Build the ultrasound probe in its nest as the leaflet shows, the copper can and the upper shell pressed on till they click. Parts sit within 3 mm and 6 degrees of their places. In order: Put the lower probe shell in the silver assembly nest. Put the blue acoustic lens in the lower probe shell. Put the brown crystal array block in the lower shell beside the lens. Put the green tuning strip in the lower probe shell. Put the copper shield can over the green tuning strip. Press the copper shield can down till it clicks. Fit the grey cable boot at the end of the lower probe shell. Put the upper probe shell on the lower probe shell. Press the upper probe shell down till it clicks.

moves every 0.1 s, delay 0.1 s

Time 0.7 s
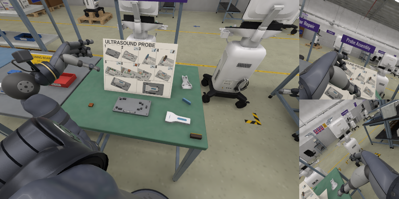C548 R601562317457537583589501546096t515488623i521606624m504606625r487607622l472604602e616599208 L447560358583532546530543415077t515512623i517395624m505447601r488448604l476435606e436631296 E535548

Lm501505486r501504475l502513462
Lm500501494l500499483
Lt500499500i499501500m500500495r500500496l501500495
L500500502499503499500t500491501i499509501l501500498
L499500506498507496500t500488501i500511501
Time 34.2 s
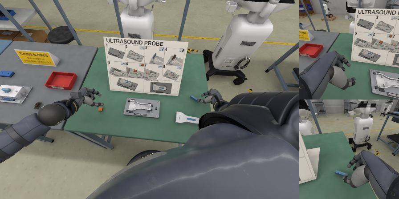C562 R570655336457582537566500575014t515526624i515567625m506543574r490540566l478539559e602596226 L437638324554582521536500407024t515480625i515426625m506457574r490460566l478461560e371585228 E472561

hold
hold
hold
R496502504t500501500
R493505507t501505499i501496499m500500499r500500499l501500499
R491510508t500503500i500498500m500501500r500500501l501500500
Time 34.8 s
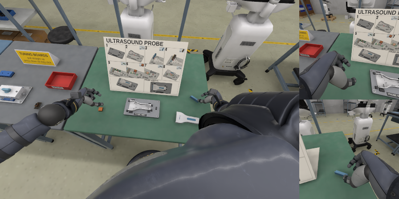C562 R569655336458583537566500575014t515526624i515567625m506543574r490540566l478539559e602597227 L437638325554582521536500407024t515480625i515426625m506457574r490460566l478461560e371585228 E472561

R492515507t500501500i500499500m500501500r500501500
R493516505t500504499i500496499m500500499r500500499l500500499
R496515503t500499500i500501500m500500501r499500500l500500501
R498512501t500503500i500497500m500499500r500500499l500499500
R499508501t500499501i500501501m500500501r500500501
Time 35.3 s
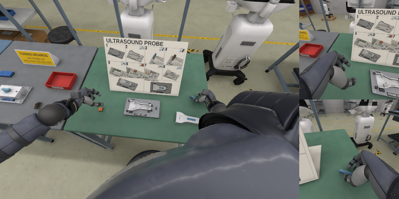C562 R565662340458583537566500575007t515531623i516563624m506544573r490540565l479540559e598604230 L437638324554582521536500407024t515480625i515426625m506457574r490460566l478461560e371585228 E472561

R500504500t500501500
Rt501506499i501495499m500500498r500500499l500500499
Rt500501500i500499500m499500500r500500501l500501500
Rt500504499i500495499m500500498r500500499l500501499
Rt499501501i499499501m500500501r500500501l500500501
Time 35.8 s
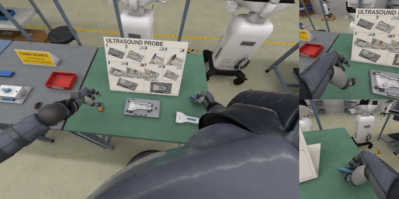C562 R565665340458583537566500575003t516534623i516561625m506543573r490540565l479539559e596606230 L437638324554582521536500407024t515480625i515426625m506457574r490460566l478461560e371585228 E472561

Ri500498501
Rt500501501i500498501
Rt500504500i500495500
Ri500494500
Rt500502499i500497499
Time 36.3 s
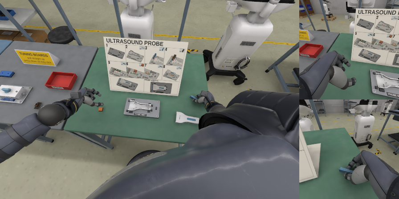C562 R565665340458583537566500575001t515535624i516559626m506543574r490540566l478539560e596606230 L437638324554582521536500407024t515480625i515426625m506457574r490460566l478461560e371585228 E472561

Rt501506498i502493497m500500499r500500498l501500499
Rt501511496i502489495m500500497r500500497l501500497
Rt501512496
Rm500500497r500500497
Rm500500497r500500497l501501497
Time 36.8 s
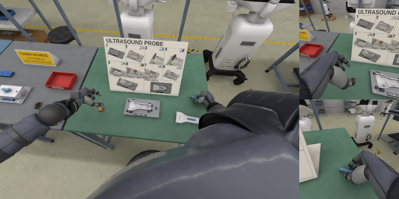C562 R565665340458583537566500575000t515536624i516557625m506544572r490540564l479539557e596606230 L437638324554582521536500407024t515480625i515426625m506457574r490460566l478461560e371585228 E472561

Rm500500497
Rm500500497r500500497
Rm500500497r500500497l500500498
R500499500
R499492500500499500500m500500497r500501497l500500498
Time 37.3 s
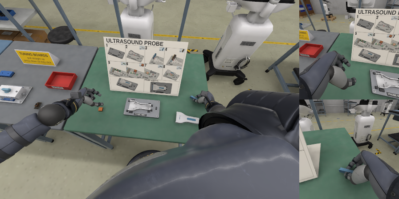C562 R565665340458583537566500575000t515536624i516557625m506544567r490540559l479540554e596606230 L437638324554582521536500407024t515480625i515426625m506457574r490460566l478461560e371585228 E472561

R496485500501497500500
R488482499501492500500e518485508
R478482499500486501500t502511497m500501498r499501499l500501499e526480516
R469484498500480501500e530477525
R463487498500475501500e532476533
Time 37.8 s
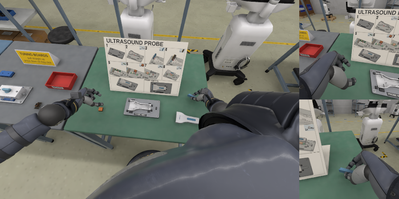C562 R558657339452582531554500584000t515536624i516557625m507545564r490541557l479541552e603600233 L437638325554582521536500407024t515480625i515426625m506457574r490460566l478461560e371585228 E472561

R459489497500473501500r500502499l500501499e531476543
R458492497500472501500
R457493497500472502500
R457494498500472502500
R457496498500472501500
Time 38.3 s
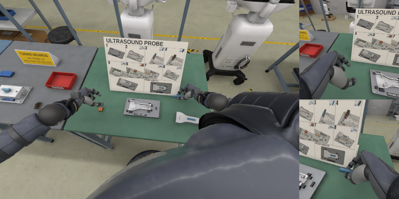C562 R535652337441581504506500600000t515536624i516557625m507545563r490543556l478542551e618588257 L437638324554582521536500407024t515480625i515426625m506457574r490460566l478461560e371585228 E472561

R457497498500473501500
R463498499499477501500
R470498499499481501500
R473498499500482501500e488490543
R475499499500483501500e486495536
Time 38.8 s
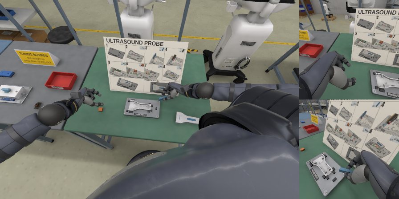C562 R516651334444580478464501593000t515536624i516557625m507545563r490543556l478542551e618578290 L437638324554582521536500407024t515480625i515426625m506457574r490460566l478461560e372585228 E472561

R476500500500485501500e484498532
R476500500500485500500e484500529
R475500499499484500500e482505526
R471500498499482500500e478511525
R466500498499479501500e473518524
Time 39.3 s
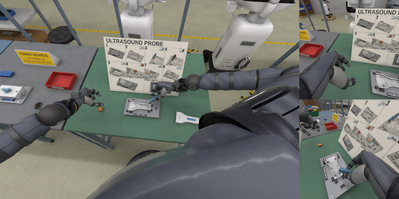C562 R503651333453579462438501579000t515536624i516557625m507545563r490543556l478542551e610578307 L437638324554582521536500407024t515480625i515426625m506457574r490460566l478461560e371585228 E472561

R461501497499476501500
R456502496499474501500
R455503496500473501500
R457504496500474501500
R462505497499477500500
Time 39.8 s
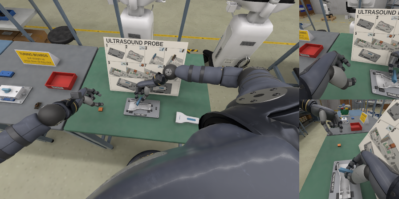C562 R482653331474578443410501543000t515536624i516557625m507545563r490543556l478542551e590593319 L437638324554582521536500407024t515480625i515426625m506457574r490460566l478461560e371585228 E472561

R469506497499481500500
R478507498500487500500
R485508498500491500500
R492506499
hold
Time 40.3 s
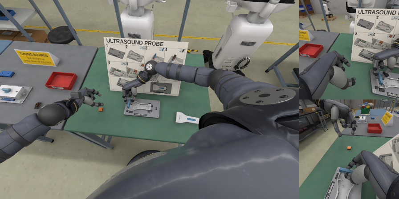C562 R469656330491577437401501516000t515536624i516557625m507545563r490543556l478542551e568602325 L437638324554582521536500407024t515480625i515426625m506457574r490460566l478461560e372585228 E472561

R501501500501500500500
hold
hold
R500501500
R500503500500499499500
R500505500
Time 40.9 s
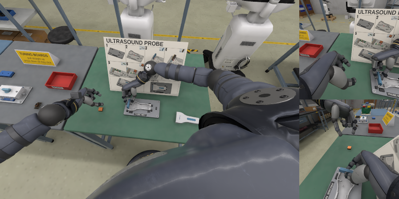C562 R469657330491578438401501516000t515536624i516557625m507545563r490543556l478542551e567602325 L437638324554582521536500407024t515480625i515426625m506457574r490460566l478461560e371585228 E472561

R500505500
R500503501
R500501502
R500500501502500500500
R500501500504500500500
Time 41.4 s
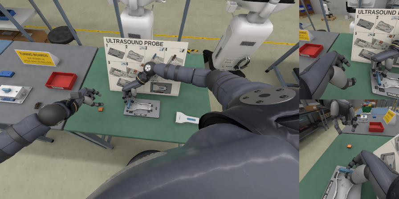C562 R469659330492578438401502515000t515536624i516557625m507545563r490543556l478542551e566603325 L437638324554582521536500407024t515480625i515426625m506457574r490460566l478461560e371585228 E472561

R500501499505500500500
R501502498505500499500
R500503498504500499500
R500504499
R500504499
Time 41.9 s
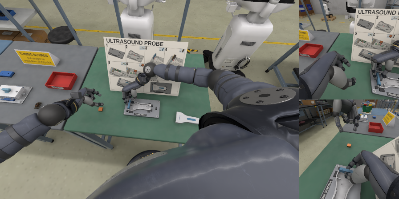C562 R469660330493583444401502515000t515536624i516557625m507545563r490543556l478542551e567602325 L437638324554582521536500407024t515480625i515426625m506457574r490460566l478461560e371585228 E472561

Re500498502
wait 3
Rt501505499i501495499
Rt500499500i500501500
Rt500498500i500502500
Rt500497500i499503500
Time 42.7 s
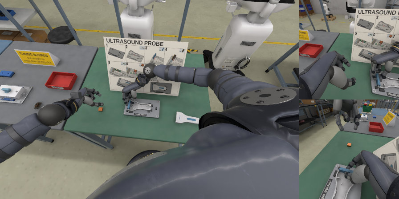C562 R469661330493583444401502515001t515536624i516558626m507545563r490543556l478542551e567602325 L437638324554582521536500407024t515480625i515426625m506457574r490460566l478461560e371585228 E472561

Rt500497500i499503500
hold
Rt500498500m500501503r500499502l500499501
Ri500501500m500498507r500498506l501498505
Rt500499500m500499504r500499505l500498504
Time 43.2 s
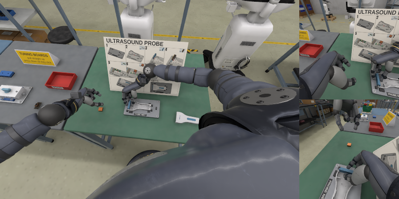C562 R469661330493583444401502515007t515532624i515562626m507545564r490543556l478542551e567602325 L437638324554582521536500407024t515480625i515426625m506457574r490460566l478461560e371585228 E472561

Rm500499506r500499503l501499506
Rm500500505r500498504
Rm500500505l501500504
Rl500500502
Rm499500502r500500502
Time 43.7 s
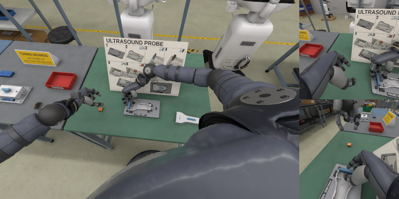C562 R469661330493583444401502515007t515531624i515562626m507543573r490539563l479539558e567602325 L437638324554582521536500407024t515480625i515426625m506457574r490460566l478461560e371585228 E472561

Rl500500501
R500495500r500501501
R500488500r500501501
R502483500t500491500i499509500
R505482498t500483500i499517500
R514484494501500500500t500477500i500523500
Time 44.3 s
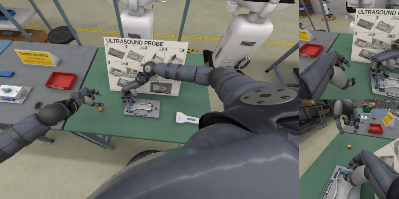C562 R469657330493583444401502515009t515530624i515564626m506544575r490540566l478539560e569600326 L437638324554582521536500407024t515480625i515426625m506457574r490460566l478461560e372585228 E472561

R526486490503500500500
R538489485504499500500
R548490481505499500500
R553493479505499499500
R555495478505499499500
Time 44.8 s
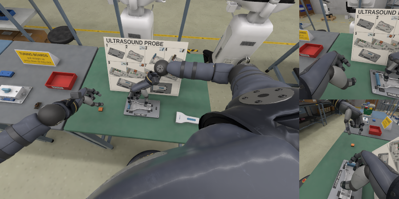C562 R485650324493586450401501515043t515507624i515586626m506544575r490540566l478539560e586592322 L437638324554582521536500407024t515480625i515426625m506457574r490460566l478461560e372585228 E472561

R555497478506499499500
R555498478506499499500
R555499478505499500500
R556500478505499500500
R556501478506500499500
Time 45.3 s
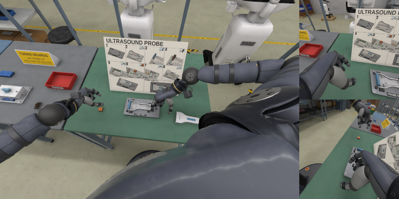C562 R515648312495591459401500514043t515507624i515586626m506544575r490540566l478539560e610571310 L437638324554582521536500407024t515480625i515426625m506457574r490460566l478461560e371585228 E472561

R555502477506500499500
R553503478505499499500
R552504480505499499500
R550504481505499500500
R549504481506499500500
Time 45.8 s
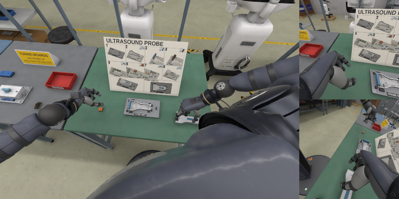C562 R544649301496595469401501513043t515507624i515586626m506544575r490540566l478539560e618543302 L437638324554582521536500407024t515480625i515426625m506457574r490460566l478461560e371585228 E472561

R545505483505499500500e510486471
R538506484504499499500e511493469
R528507487503499499500e509499474
R519507491
R511506495501499500500
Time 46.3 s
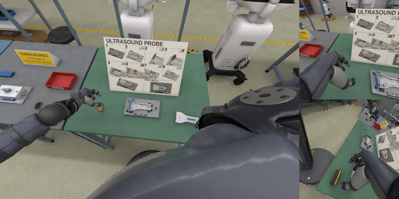C562 R565652293497597478401500513043t515507624i515586626m506544575r490540566l478539560e622536287 L437638325554582521536500407024t515480625i515426625m506457574r490460566l478461560e371585228 E472561

hold
hold
hold
R500503496t500503500i500497500
R499506492499499500500t500504500m500500499e502506498
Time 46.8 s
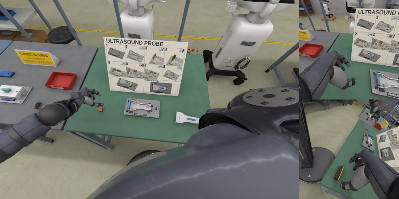C562 R568654291497598479401500512043t515507624i515586626m506544575r490540566l478539560e623536285 L437638324554582521536500407024t515480625i515426625m506457574r490460566l478461560e371585228 E472561

R499510491t500509500i500492500m501500497r500500498l500500498e503510497
R499514491500499500500t500502500i500499500m501500500r499500500l501500500e501513503
R500516493t500507500i500493500m500500499r500500499l500500499e500513507
R500515496t500497500i500503500m500500502r500500501l500500501e500513506
R500511498
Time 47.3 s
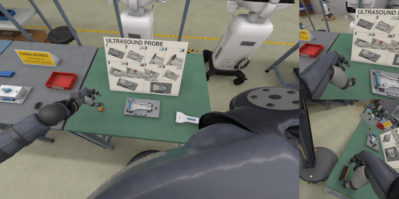C562 R568660287498598478401500510034t515513624i515581626m507543573r490540565l479539559e624542286 L437638324554582521536500407024t515480625i515426625m506457574r490460566l478461560e371585228 E472561

R500507499m500500501
R500504499
hold
hold
Rt500505500i500496500
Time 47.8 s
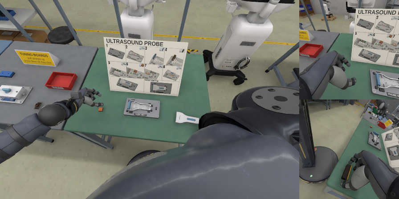C562 R568664286498598478401500510038t515510624i515583626m506544574r490540566l478539560e624545288 L437638324554582521536500407024t515480625i515426625m506457574r490460566l478461560e371585228 E472561

Rt500506500
Ri500496500
Rt500504500i500495500
Rt500503500i500495500
Rt500499500i500499500
Rt500505499i500495499m500500499l501500499
Rt501511498i501490498m500500497r500500497l501500497
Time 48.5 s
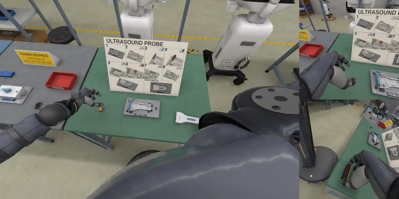C562 R568664286498598478401500510031t515515625i515578626m506544574r490540566l478539560e624545288 L437638324554582521536500407024t515480625i515426625m506457574r490460566l478461560e372585228 E472561

Rt501515498i501486498
Rm500500497r500500497
Rt501515498i501485498m500500497r500500497l500500498
Rm500500497l501500498
Rm500500497r500500497l501501498
R500498500m500500497r500500497l500501498
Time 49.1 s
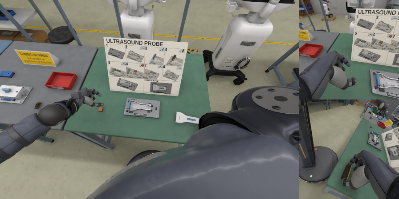C562 R568664286498598478401500510028t515517624i515577625m506544569r490540561l479540556e624545288 L437638324554582521536500407024t515480625i515426625m506457574r490460566l478461560e371585228 E472561

R499493501
R496487502500498500500m500500497r500501497l500500498
R486483505500494500500
R475482510500489500500m500500497l500501498
R464484515500483500500
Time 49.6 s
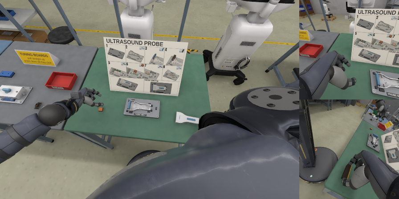C562 R565659288498598478400500506028t515517624i515577625m506544565r490541558l479540553e623542288 L437638325554582521536500407024t515480625i515426625m506457574r490460566l478461560e371585228 E472561

R456487518499480500500m500501498r499501499
R451490521499477500500
R448492524500475500500
R446493525501475500500r500502499
R445495525501475500500
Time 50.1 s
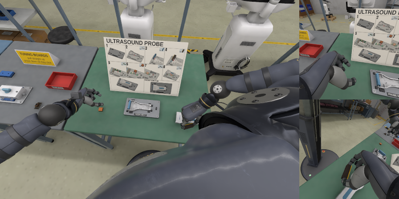C562 R542652297507597478405499468029t515517624i515577625m506545563r490542556l478542551e617553304 L437638324554582521536500407024t515480625i515426625m506457574r490460566l478461560e371585228 E472561

R444496524501474500500e456550543
R444497524501474500500
R444498523500474500500
R444499522500474500500
R445500522500474500500
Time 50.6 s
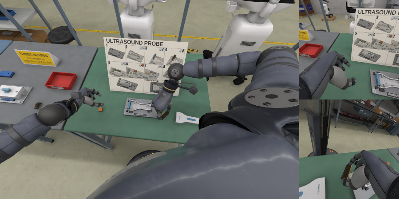C562 R513651311516598485431500428029t515517624i515577625m506545563r490543556l478542551e593578325 L437638324554582521536500407024t515480625i515426625m506457574r490460566l478461560e371585228 E472561

R445501522500474500500e423516527
R447502520500475500500
R451503519501477500500
R459505516501480500500
R466505514501484500500t500515498
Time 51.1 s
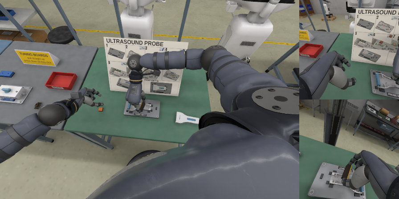C562 R485651323521597493471500404029t515517624i515577625m506545563r490543556l478542551e553587338 L437638324554582521536500407024t515480625i515426625m506457574r490460566l478461560e372585228 E472561

R476505510501489500500
R485505506500493501500
R494505502500496501500
hold
R500500500
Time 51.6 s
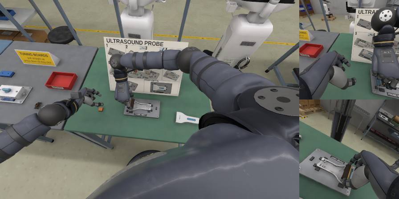C562 R473654328522598498490500401029t514517624i515577625m506545563r490543556l478542551e535588337 L437638324554582521536500407024t515480625i515426625m506457574r490460566l478461560e372585228 E472561

hold
hold
R500502500
R500505500
R499506500
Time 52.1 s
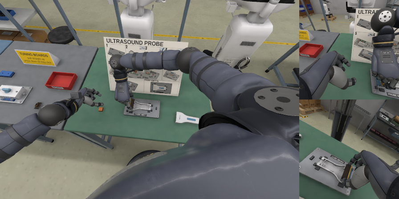C562 R473655328521598498490500401029t514517624i515577625m506545563r490543556l478542551e535588337 L437638324554582521536500407024t515480625i515426625m506457574r490460566l478461560e372585228 E472561

R498504500
R498503500
R499504500
R500504500
R500504500
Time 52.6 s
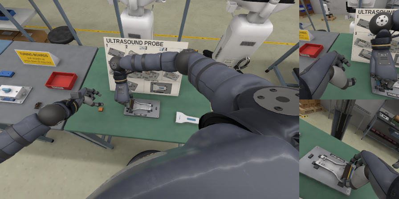C562 R473657328521598498490500401029t514517624i515577625m506545563r490543556l478542551e533589336 L437638324554582521536500407024t515480625i515426625m506457574r490460566l478461560e372585228 E472561

R500505500
R500505500
hold
hold
R500500500
hold
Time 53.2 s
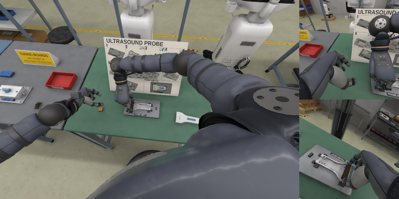C562 R472659328521598498490500401029t514517624i515576625m506545563r490543556l478542551e533590336 L437638324554582521536500407024t515480625i515426625m506457574r490460566l478461560e371585228 E472561

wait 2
Rt500511499i501490499
Rt500503500i500497500
Rt500499500i500501500
Rt500498500i500502500
Rt500497500i500504500
Rt500496500i500504500m500500501
Rt501496500m500499505r500499502l500498504
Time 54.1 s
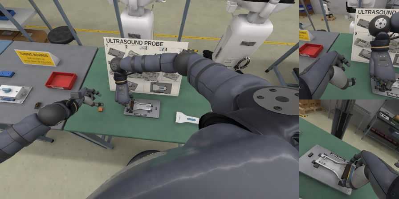C562 R472659328521598498490500401033t514514625i515579626m506545563r490543556l478542551e533590336 L437638324554582521536500407024t515480625i515426625m506457574r490460566l478461560e372585228 E472561

Rt501498500m500499506r500498506l500499503
Rm500500506r500498504l501497504
Rm500500506r500498506l501499504
Rm500500505r500499505l501499504
Rm500500504
